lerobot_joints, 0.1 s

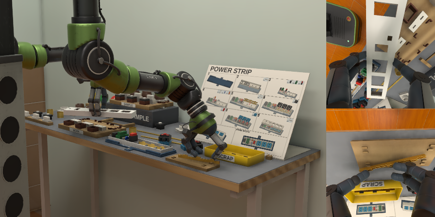R joints 23 -7 87 -40 -67 -80, 404 -424 23, 22 -4 -97, 28 96 3, 44, tips 0 -31 130, 12 33 131, -12 28 130. L joints -23 11 81 -24 -59 -141, 565 52 107, -1 0 -100, 99 16 -1, 51, tips 0 33 145, 12 -35 146, -12 -35 146. Torso joints 779. Base. Camera -957 -877 444, 90 40 -18, 40 -92 0
{"right_j1.pos": 23.3, "right_j2.pos": -7.4, "right_j3.pos": 86.7, "right_j4.pos": -40.4, "right_j5.pos": -67.3, "right_j6.pos": -79.9, "right_grip.pos": 35, "right_thumb_x.pos": 0.0, "right_thumb_y.pos": -30.9, "right_thumb_z.pos": 129.5, "right_index_x.pos": 11.5, "right_index_y.pos": 32.6, "right_index_z.pos": 131.4, "right_middle_x.pos": -11.5, "right_middle_y.pos": 28.4, "right_middle_z.pos": 130.4, "left_j1.pos": -23.4, "left_j2.pos": 11.0, "left_j3.pos": 80.6, "left_j4.pos": -23.8, "left_j5.pos": -59.0, "left_j6.pos": -140.7, "left_grip.pos": 41, "left_thumb_x.pos": 0.0, "left_thumb_y.pos": 33.0, "left_thumb_z.pos": 144.7, "left_index_x.pos": 11.5, "left_index_y.pos": -35.2, "left_index_z.pos": 146.2, "left_middle_x.pos": -11.5, "left_middle_y.pos": -35.4, "left_middle_z.pos": 146.3, "t1.pos": 778.6, "forward.pos": 0.0, "left.pos": 0.0, "turn_left.pos": 0.0}

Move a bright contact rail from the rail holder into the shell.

{"right_j1.pos": 23.4, "right_j2.pos": -7.8, "right_j3.pos": 88.5, "right_j4.pos": -40.1, "right_j5.pos": -68.3, "right_j6.pos": -80.8, "right_grip.pos": 24, "right_thumb_x.pos": 0.0, "right_thumb_y.pos": -28.0, "right_thumb_z.pos": 128.4, "right_index_x.pos": 11.5, "right_index_y.pos": 28.6, "right_index_z.pos": 130.4, "right_middle_x.pos": -11.5, "right_middle_y.pos": 28.0, "right_middle_z.pos": 130.3, "left_j1.pos": -23.4, "left_j2.pos": 11.0, "left_j3.pos": 80.7, "left_j4.pos": -23.8, "left_j5.pos": -59.0, "left_j6.pos": -140.7, "left_grip.pos": 29, "left_thumb_x.pos": 0.0, "left_thumb_y.pos": 0.7, "left_thumb_z.pos": 133.6, "left_index_x.pos": 11.5, "left_index_y.pos": -4.6, "left_index_z.pos": 136.4, "left_middle_x.pos": -11.5, "left_middle_y.pos": -5.7, "left_middle_z.pos": 137.4, "t1.pos": 778.7, "forward.pos": 0.0, "left.pos": 0.0, "turn_left.pos": 0.0}
